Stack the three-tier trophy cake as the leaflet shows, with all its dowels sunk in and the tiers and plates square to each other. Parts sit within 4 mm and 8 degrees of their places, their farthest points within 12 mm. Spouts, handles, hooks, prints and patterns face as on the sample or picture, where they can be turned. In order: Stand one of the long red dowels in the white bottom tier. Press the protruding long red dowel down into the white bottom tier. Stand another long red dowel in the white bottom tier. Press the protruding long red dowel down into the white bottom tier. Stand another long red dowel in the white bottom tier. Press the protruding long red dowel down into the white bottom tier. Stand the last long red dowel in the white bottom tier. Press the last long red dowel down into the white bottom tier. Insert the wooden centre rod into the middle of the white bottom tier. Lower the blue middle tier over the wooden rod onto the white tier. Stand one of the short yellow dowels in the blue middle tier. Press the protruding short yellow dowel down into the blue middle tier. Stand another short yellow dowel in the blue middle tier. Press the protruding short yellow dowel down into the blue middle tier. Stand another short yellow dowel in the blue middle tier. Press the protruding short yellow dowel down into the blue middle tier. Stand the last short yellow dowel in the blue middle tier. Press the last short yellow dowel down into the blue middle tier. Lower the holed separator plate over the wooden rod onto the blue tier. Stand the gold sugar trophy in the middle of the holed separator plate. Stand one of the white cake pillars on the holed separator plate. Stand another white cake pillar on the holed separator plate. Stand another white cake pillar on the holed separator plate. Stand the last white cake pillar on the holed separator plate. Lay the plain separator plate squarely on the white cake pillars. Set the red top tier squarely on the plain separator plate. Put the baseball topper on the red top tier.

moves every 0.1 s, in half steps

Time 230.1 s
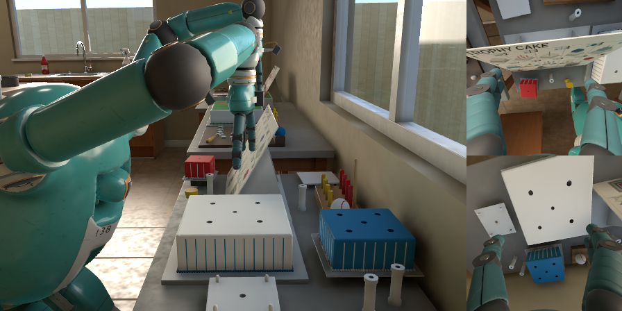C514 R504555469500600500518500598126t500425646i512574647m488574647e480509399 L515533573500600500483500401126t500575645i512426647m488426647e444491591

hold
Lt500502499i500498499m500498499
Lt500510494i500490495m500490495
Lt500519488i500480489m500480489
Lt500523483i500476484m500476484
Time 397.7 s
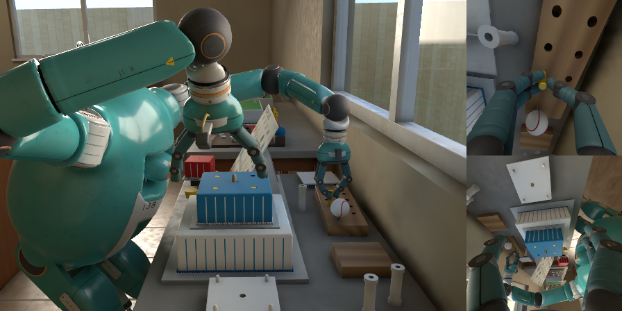C514 R493548417505591542401500510126t500428645i512571647m488571647e421520378 L566599522500600500600500508002t500511645i512493646m488491646e531527588

L500498500
L500486500
L500472500
L500458500
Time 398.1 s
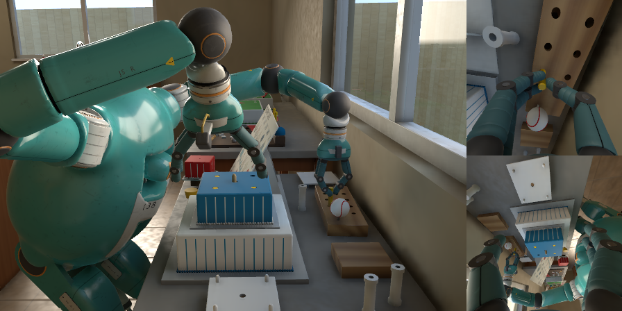C514 R493548417505591542401500510126t500428645i512571647m488571647e421520378 L566596522500600500600500508000t500510644i512494646m488491646e531526588

L498446500
L489430493
L476418483
L459418473
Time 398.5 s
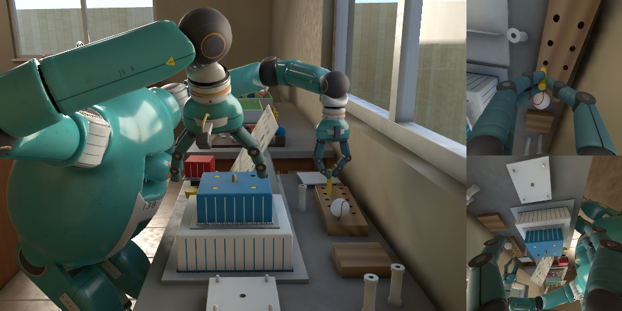C514 R493548417505591542401500510126t500428645i512571647m488571647e421520378 L563581521501600500600499508000t500510644i512494646m488491646e529520588

L446424465e490458487
L439428458e490458479
L437430456500500502500e491460477
L437430456
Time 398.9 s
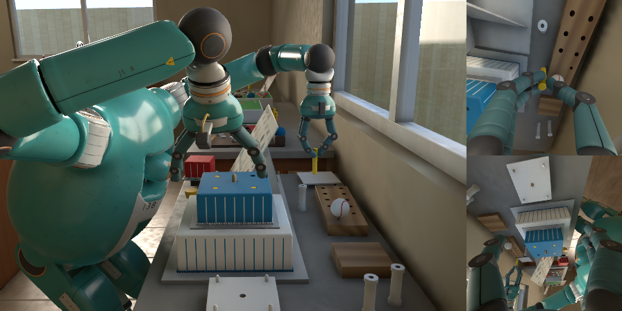C514 R493548417505591542401501510126t500428645i512571647m488571647e421520378 L551565512501600500600499508000t500510644i512494646m488491646e527511584

L437430458
L437430458
L435432456
L429448451
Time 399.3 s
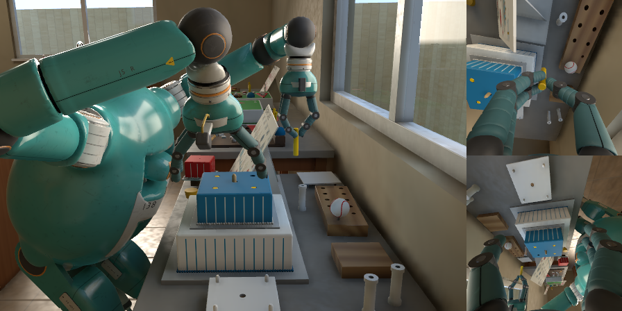C514 R493548417505591542401500510126t500428645i512571647m488571647e421520378 L536550503500600500600500508000t500510644i512494646m488491646e525502577

L422468446
L420498446
L424524448e493488455
L437536456
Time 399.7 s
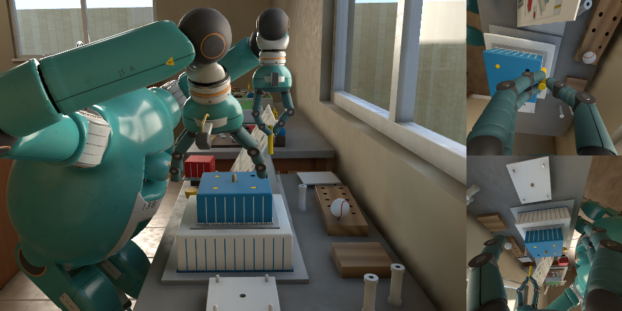C514 R493549417505591542401500510126t500428645i512571647m488571647e421520378 L519549491500600500600500508000t500510644i512494646m488491646e523498567

L450538466
L466532478
L480520485
L491510493
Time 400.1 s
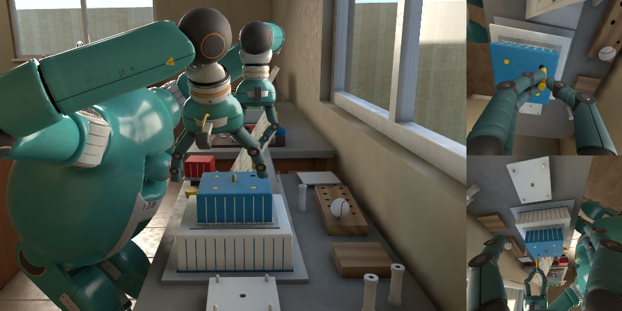C514 R493548417505591542401500510126t500428645i512571647m488571647e421520378 L511555486500600500600500508000t500510644i512494646m488491646e523498561

hold
hold
hold
L500504502498500500500
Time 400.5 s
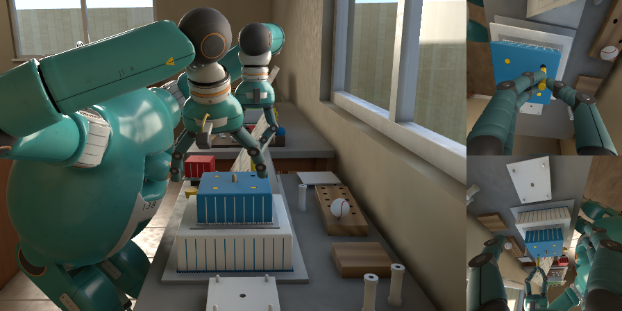C514 R493548417505591542401500510126t500428645i512571647m488571647e421520378 L510556486500600499600500508000t500510644i512494646m488491646e523499560

L500510504496500502500
L499512506
L500512504498500502500
Lt500494498i500503499m500507497
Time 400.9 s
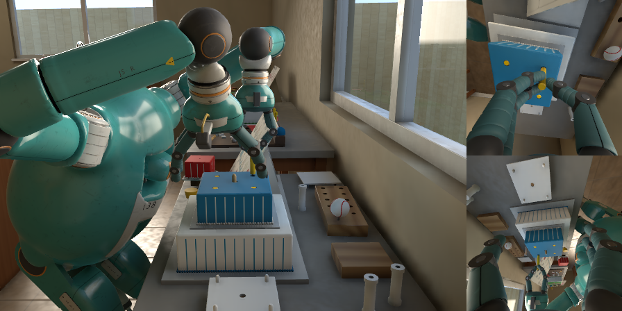C514 R493548417505591542401500510126t500428645i512571647m488571647e421520378 L510558486499600497600501508000t500510644i512494646m488491646e524500563

hold
hold
hold
hold
L500506500
